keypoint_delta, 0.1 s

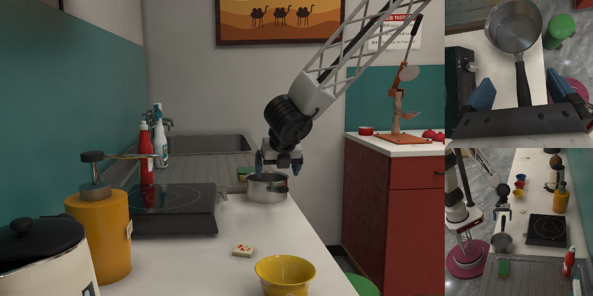R 145 263 1031, -6 81 59, 100 0 10, 94. Camera 392, 0 19 98, 100 3 0

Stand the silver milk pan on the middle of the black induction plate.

R500511507532500504468500498
